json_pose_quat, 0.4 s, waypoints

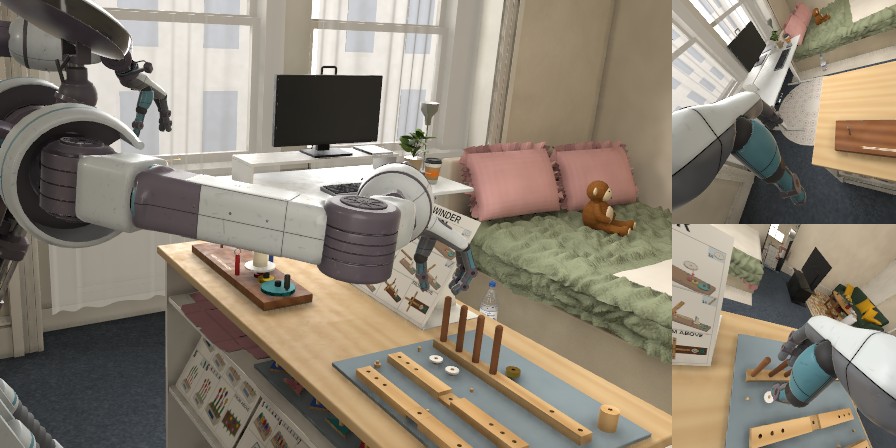R 796 -309 182, -1 0 -100, 88 -47 -1, 45, tips 22 25 153, 34 91 154, 9 90 154. L 454 576 382, 0 0 -100, -82 -57 0, 119, tips 21 14 152, 30 -130 154, 6 -130 154. Base. Camera -233 -1396 755, 54 79 -29, 84 -54 7
{"right": {"position": [0.796, -0.309, 0.182], "rotation": [0.002, -0.858, -0.513, 0.004], "gripper": 0.045, "thumb": [0.022, 0.025, 0.153], "index": [0.034, 0.091, 0.154], "middle": [0.009, 0.090, 0.154]}, "left": {"position": [0.454, 0.576, 0.382], "rotation": [0.001, 0.885, -0.465, 0.001], "gripper": 0.119, "thumb": [0.021, 0.014, 0.152], "index": [0.030, -0.130, 0.154], "middle": [0.006, -0.130, 0.154]}, "base": [0.000, 0.000, 0.000]}

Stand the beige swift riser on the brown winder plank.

{"right": {"position": [0.839, -0.459, 0.179], "rotation": [0.000, -0.874, -0.485, 0.001]}, "left": {"position": [0.453, 0.576, 0.382], "rotation": [0.001, 0.886, -0.465, 0.000]}}
